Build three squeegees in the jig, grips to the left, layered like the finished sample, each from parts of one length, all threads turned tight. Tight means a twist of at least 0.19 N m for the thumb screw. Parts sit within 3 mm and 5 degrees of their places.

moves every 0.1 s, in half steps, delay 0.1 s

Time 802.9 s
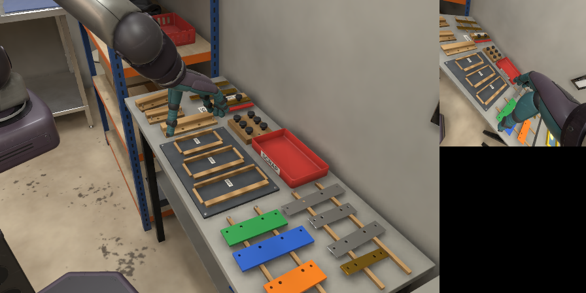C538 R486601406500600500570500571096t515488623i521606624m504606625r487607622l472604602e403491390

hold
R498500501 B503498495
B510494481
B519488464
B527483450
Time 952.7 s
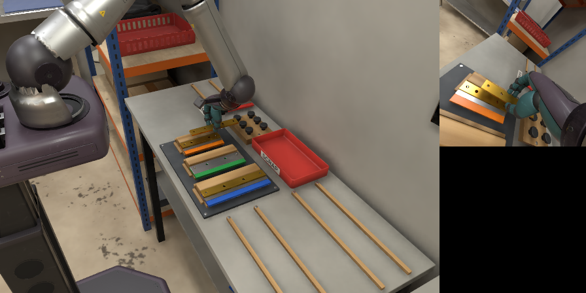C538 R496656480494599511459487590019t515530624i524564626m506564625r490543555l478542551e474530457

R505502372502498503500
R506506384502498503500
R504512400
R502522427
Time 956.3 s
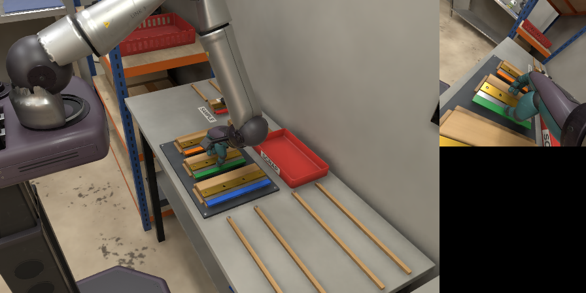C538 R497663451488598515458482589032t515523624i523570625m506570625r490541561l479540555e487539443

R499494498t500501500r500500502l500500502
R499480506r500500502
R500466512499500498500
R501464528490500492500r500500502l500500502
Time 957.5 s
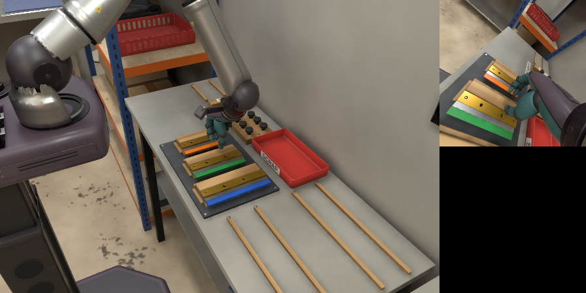C538 R499656462500600501457499590031t515524624i523570625m506570625r490540566l478539560e475528454

hold
Rt500496501i500505502m500496498
Rt500485502i498517503m499484487
Rt500473501i495527501m499474467
Rt500469498i493529497m500480461
Rt500477497i494519496m501491468
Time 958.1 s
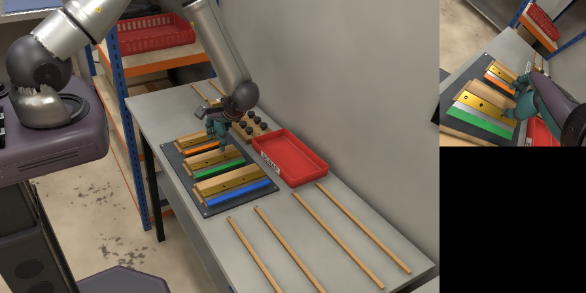C538 R499656462500600501457499590044t515510627i522586628m505553611r490540566l478539560e475528454

Ri496509497m501499481
Rm501499491
Rm500500495
R502498499t500509501i500495501m500500498
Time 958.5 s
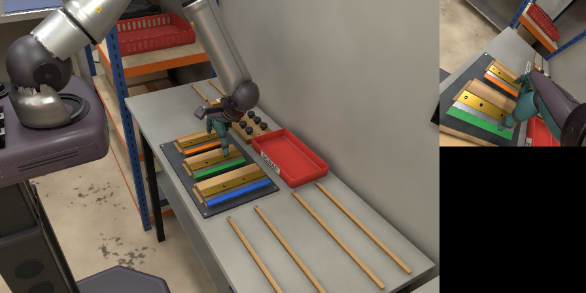C538 R499656462500600501457499590071t515489623i515605624m506544577r490540566l478539560e475528454

R508492505t500517502i500489502
R516484513500502500500t500517501i500487501
R522484524500514500500t500513500i500487500
R529488529500530500500t500512500i500489500
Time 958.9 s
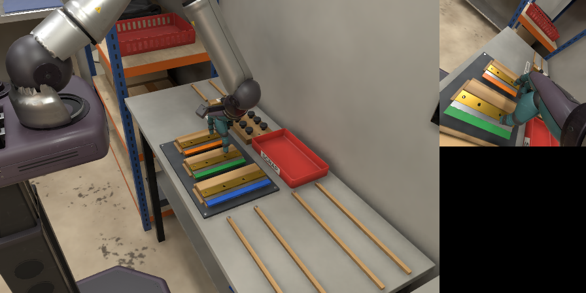C538 R500655463500600501457499591052t515502625i515595626m506544575r490540566l478539560e474527454

R529494529500542500500t500514500i500488500
R527496527500548500500t500512500i500488500e491494504
R524498525500550500500t500504500i500489500e489492505
R524498525501552497500t500502500i500495500e487492506
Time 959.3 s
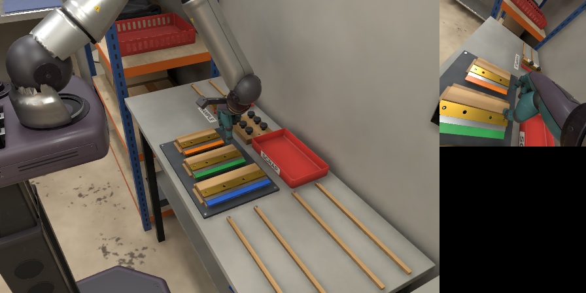C538 R505653468500600500478500598029t515518624i515580626m506544575r490540566l478539560e473526454

R522498524502552499500t500501500i500496500
R524498522500552500500t500503500
R524498522500552500500i500495499m500500499r500500499l501500500
R524498525500552500500t500500499i500499500r500501500
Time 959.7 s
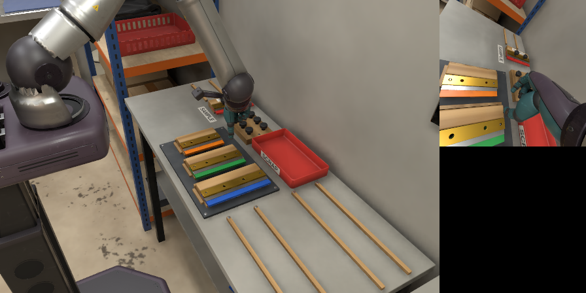C538 R510653473500600500510500599024t515520624i515573626m506544575r490540566l478539560e471524455

R524498525499552498500t500501500m500499500
R522498524499550498500m500500501
R522500524500550500500
R522500524502552499500
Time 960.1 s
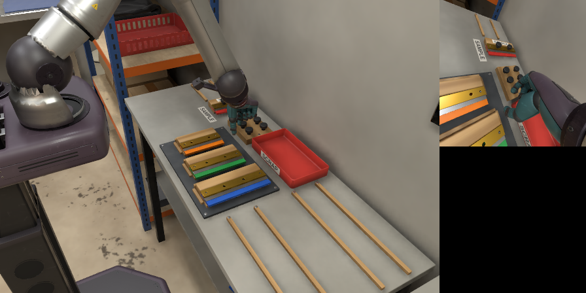C538 R514653477500600500541500591022t515521624i516572626m506543574r490541566l479540560e468523456

R524498522502552499500
R522500524499552498500
R524502522499550498500
R524504522500550500500
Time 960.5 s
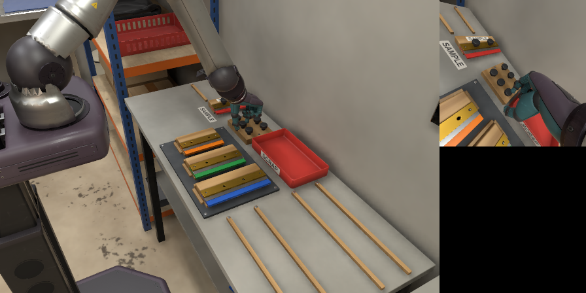C538 R519653482500600500568500574021t515522624i516572626m506544575r490541566l479540560e464523461

R524510522500548500500
R521518522500542500500
R514524515499528498500e471542555
R508524509501514497500e479540545
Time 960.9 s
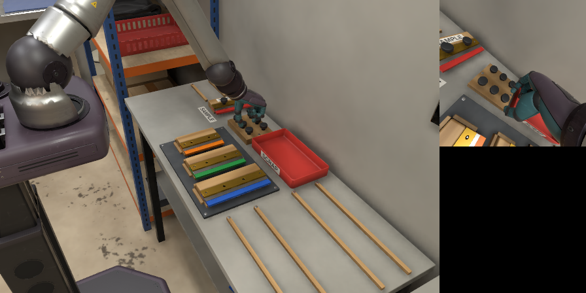C538 R523655486499600500586501551021t515522624i516572626m506544575r490541566l479540560e459526469

R504516502e488528529
Re494514513
hold
R499498498500500500500
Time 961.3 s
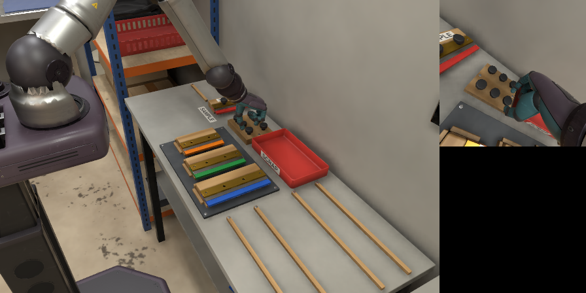C538 R524659488500600500589500545021t515522624i516572626m506544575r490541566l479540560e457531475

hold
hold
R501506497
R502514496e499518513
R502518496e496526519
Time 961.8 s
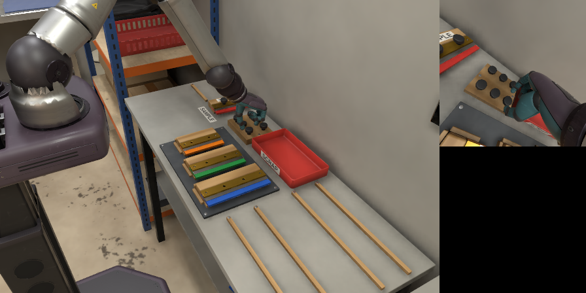C538 R524659488500600500589500545021t515522624i516572626m506544575r490541566l479540560e456532475

R501518497t500505500i500495500e494526520
R499512498
R498510497t500505500i500495500
Rt500504500i500495500
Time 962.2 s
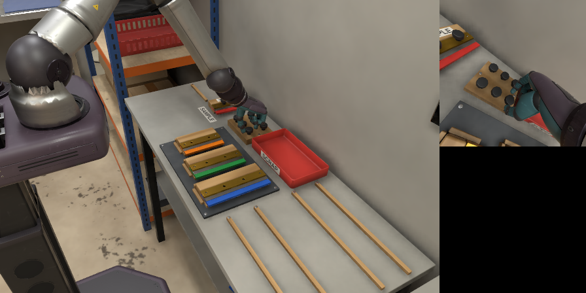C538 R525662488500600500589500545016t515525624i516569626m506544575r490541566l479540560e456536478

Rt500504500i500495500
Rt500504500i500494500
R499498498t500502499i500497499
Rt500506498i500493498m500500498r500500498l500500499
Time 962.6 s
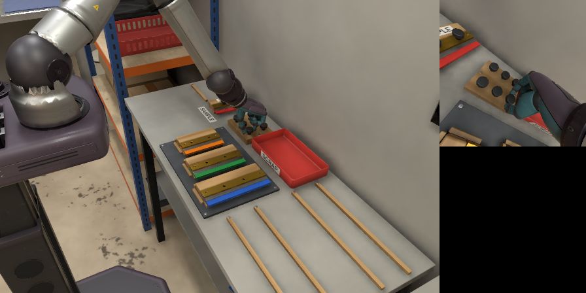C538 R525663488500600500589500545011t515528625i515565626m506544575r490541566l479540560e456537478

Rt500511497i501490497m500500497r500500497l500500497
Rt501512497i502489497
Rt501513497i502489497m500500497r500500497
Rt501512497m500500497r500500497l501500498
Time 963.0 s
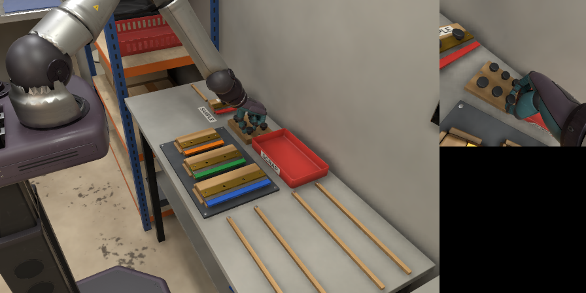C538 R525663488500600500589500545010t515529624i516564626m506544572r490541563l479540557e456537478

Ri501488496m500500497l501501498
Rm500500497r500500497l501501498
Rm500500497r500500497l500500498
R499498496
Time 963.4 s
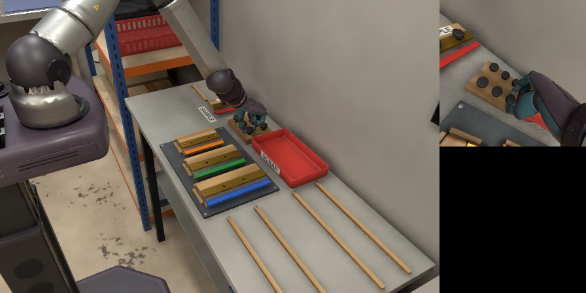C538 R525663488500600500589500545010t515529624i515564625m506544568r490541560l479540555e456537478

Ri502489497m500500497r500501497l500500498
hold
Rm500500497l500501498
hold
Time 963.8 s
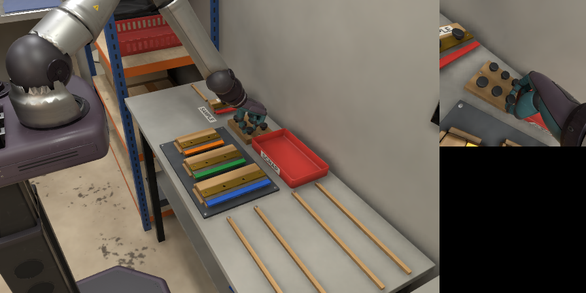C538 R525663487500600500589500545010t515529624i516564625m506544565r491541557l479540552e456537478

Rm500501498r499501499
R499486498
R499464498
R495442484
R486430457
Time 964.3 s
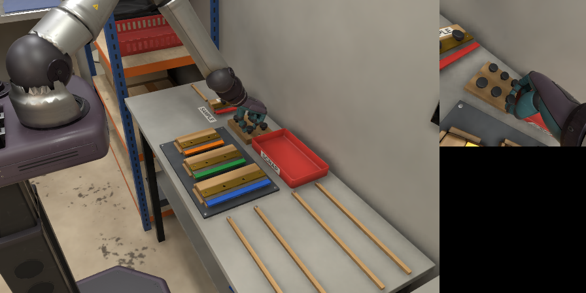C538 R525661488500600500589500545011t515529624i516564625m506545563r490542556l478541551e455534477

R477440424e493438459
R467464398e498458468
R460486380e508478476
R458498372e517492482
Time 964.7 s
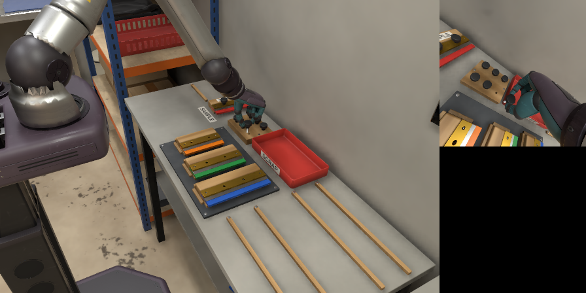C538 R521651477501600500589499545011t515529624i516564625m506545563r490542556l478541551e453524471

R459500371e526498481
R458500372e534502478
R458500370e543506474
R457500371e550510467
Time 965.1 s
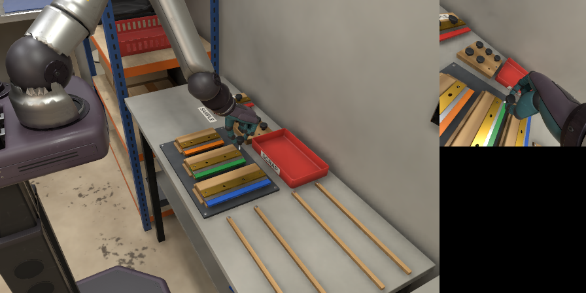C538 R514650455501600500589499545011t515529624i516564625m506545563r490542556l478541551e457523468

R459500379
R464500390
R469504408
R477512432
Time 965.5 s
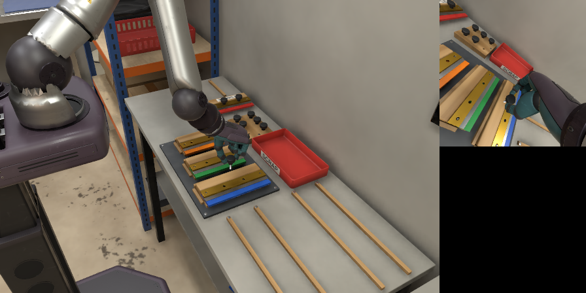C538 R507650433501600500589499545011t515529624i516564625m506545563r490542556l478541551e466526462

R485514455
hold
hold
hold
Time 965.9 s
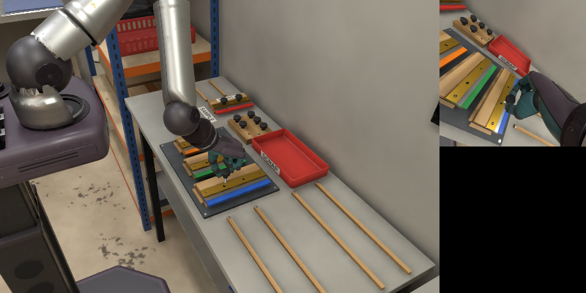C538 R504652424500600500589499545011t515529624i516564625m506545563r490542556l478541551e473530458

hold
R497506499
R496510501498502501500
R496514501
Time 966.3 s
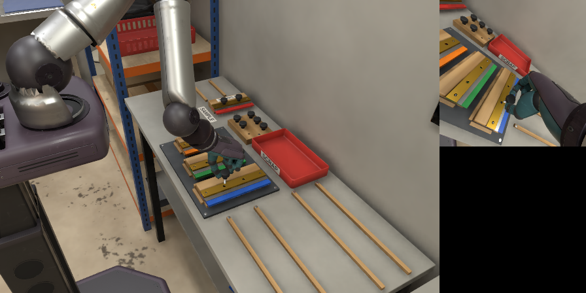C538 R504653424500600500589500545011t515529624i516564625m506545563r490542556l478541551e473531458

R497512499500500500500
R499512498
R499510498
R499512498
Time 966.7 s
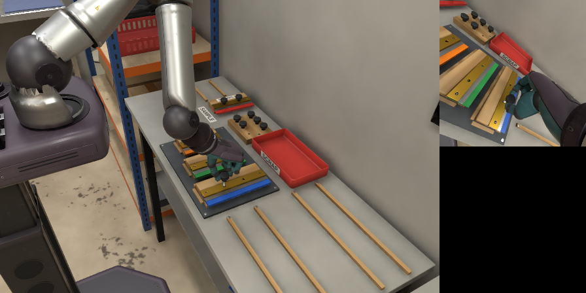C538 R503656424500600500589500545011t515529624i516564625m506545563r490542556l478541551e474533459

R499512498
R499514498
R499514498
R499512498
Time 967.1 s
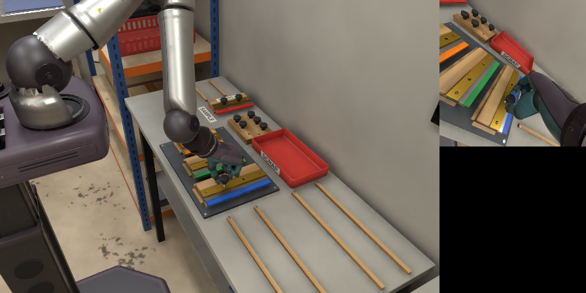C538 R503658424500600500589500545011t515529624i516564625m506545563r490542556l478541551e475536460

R499508498
hold
Rt502512497i501489497r500501499l500501499
R499500498
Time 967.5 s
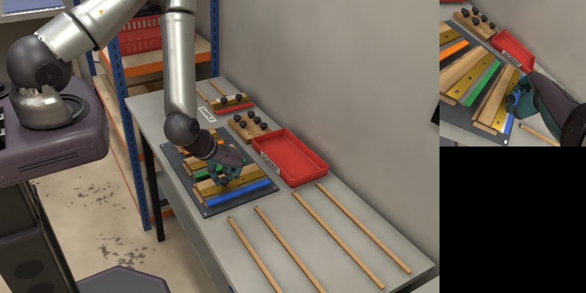C538 R503659424500600500589500545011t515529624i515564625m507545563r490543556l478542551e476538460

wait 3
Rt501511497m500500501
Rt500500499i500500499m500500502r500499501l500500501
Rt500495500i500505500m500500503r500499502l500499502
Rt496496500i504504500r500499503
Rt490499500i509501500m500500502l501499502
Rt486504500i514496500m500500502r500500502l501500502
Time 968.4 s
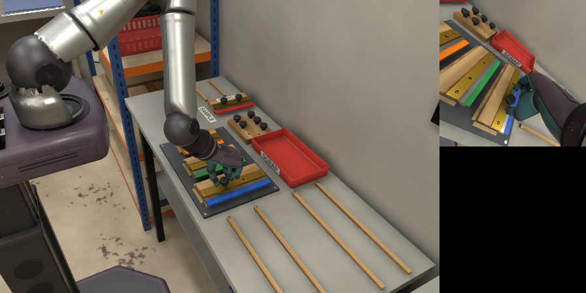C538 R503660424500600500589500545016t513525624i517568625m507545566r490542558l478541552e476538460

Rt487507500i513493500r500500502
Rt494509500i507492500m500500502
Rt502511500i498490499l500500501
Rt509513499i493487497r500500501
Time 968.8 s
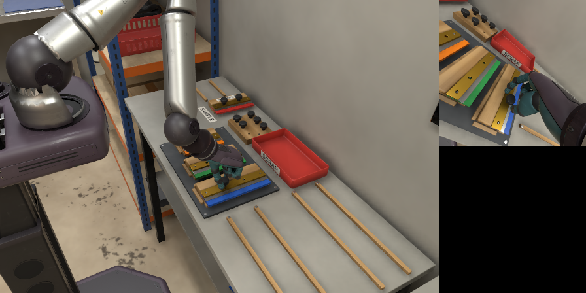C538 R503660424500600500589500545005t500532624i531560625m507545568r490542560l478541554e476538460

Rt511509500i493490497
Rt511508499i495492497m500500501
Rt511507499i495492497
Rt512508498i495492496
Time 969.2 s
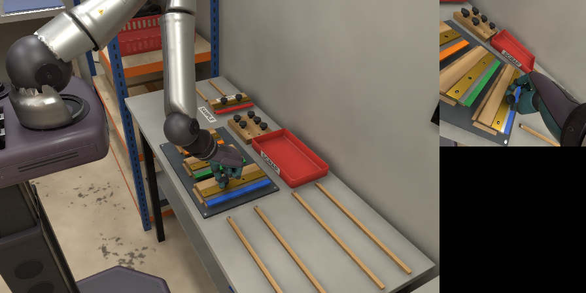C538 R503659424500600500589500545003t502534625i527558625m506545569r490542561l478541555e476538460

Rt513509497i494492496
Rt513510497i493492496r500500501
Rt513511496i493491496l501500501
Rt511512496i494489496
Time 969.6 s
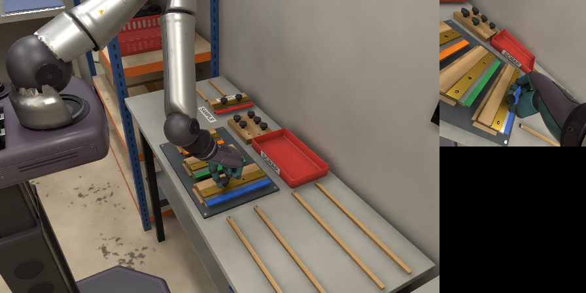C538 R503660424500600500589500545009t508530625i521562626m506545569r490542561l478541555e476538460

Rt510514496
Rt504500500i498501500
Rt502498499i499503500
Rt501496499i499505500
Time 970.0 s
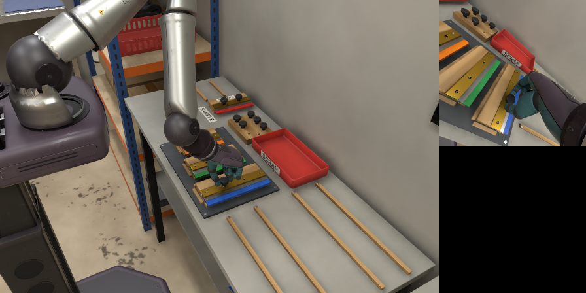C538 R503660424500600500589500545012t516528625i515564626m507545569r490542562l479541556e476538460

Rt499497500i501504500
Rt493499500i507502500
Rt486503500i513497500
Rt484507500i515493500
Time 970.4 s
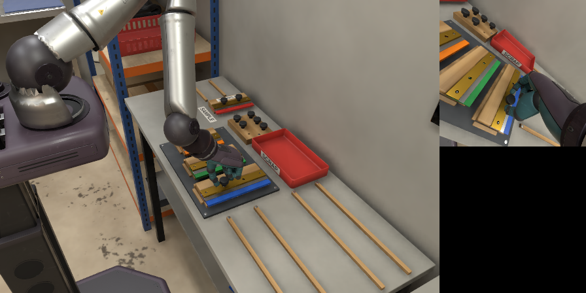C538 R503660424500600500589500545017t512525624i519568626m507545569r490542562l479541556e476538460

Rt489508500i509492500
Rt499510500i502491499
Rt507512499i495488497
Rt510513498i493487496
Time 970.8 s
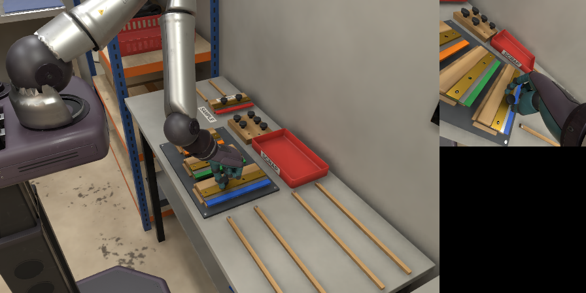C538 R503660424500600500589500545003t500534624i530559625m507545569r490542562l479541556e476538460

Rt511508499i494492497
Rt511507499
Rt512507499i495492497
Rt512508498i494492496
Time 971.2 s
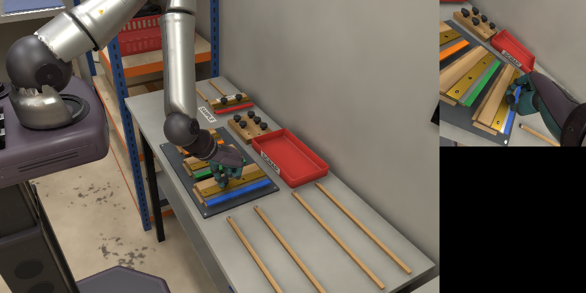C538 R503660424500600500589500545004t503533625i527559625m507545569r490542562l479541556e476538460

Rt512509497i493492496
Rt512511497i493491496
Rt512512496i495490496
Rt511513496i497489496
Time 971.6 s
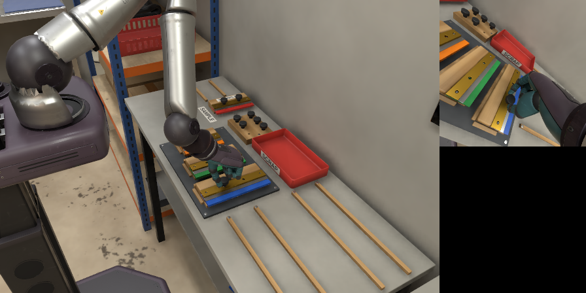C538 R503660424500600500589500545010t509529625i519563625m507545569r490542562l479541556e476538460

hold
Rt504499499i498502500
Rt502496499i498505500
Rt501496500
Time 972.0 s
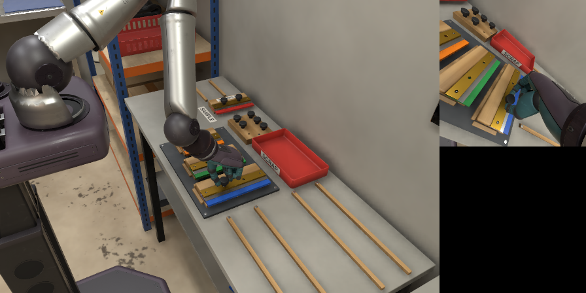C538 R503660424500600500589500545012t515527624i516565625m507545569r490542562l479541556e476538460

Rt496497500i504503500
Rt489501500i511499500
Rt484506500i515495500
Rt486508500i513493500
